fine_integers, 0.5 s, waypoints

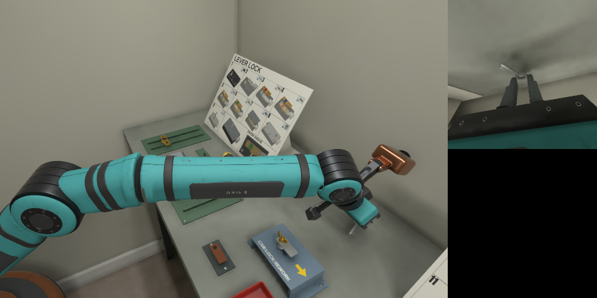R 760 -877 33, 48 -31 -82, 54 84 0, 21. Camera 189 -865 574, 68 47 -57, 56 -83 -2
76011,-87712,3349,7168,24440,-2245,2088

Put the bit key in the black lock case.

74209,-77025,7455,12889,23816,-2211,14
